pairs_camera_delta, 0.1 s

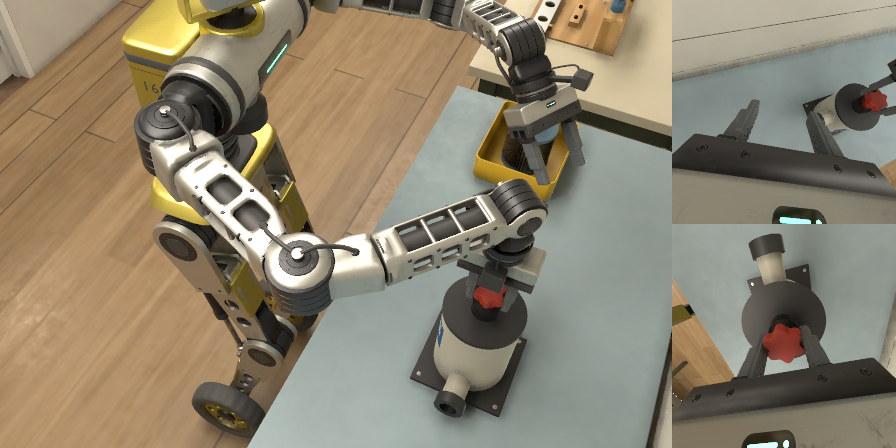R 234 109 1069, 0 62 78, 90 34 -27, 44. L 359 -90 1126, 36 90 24, -84 43 -34, 66. Base. Camera 1114, 0 -62 -78

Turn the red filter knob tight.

R: position x=+0 y=+0 z=+0 rotation rx=+0.0 ry=-0.3 rz=-0.4 grip=+30 | L: position x=+0 y=+0 z=+0 | base forward=+0 left=+0 turn_left=+0.0
